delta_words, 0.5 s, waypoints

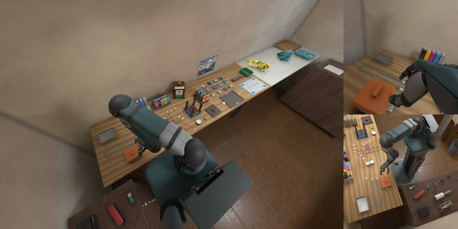R -266 875 290, -47 87 -16, -49 -10 87, 33, tips 15 14 124, 15 80 125, 6 44 74. Base. Camera 1016, 0 83 55, 100 0 0

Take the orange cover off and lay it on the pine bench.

R left 70 down 3 near 27 tipnear 7 ccw 2 open 1t500500500i500501500m500500500 B500500500
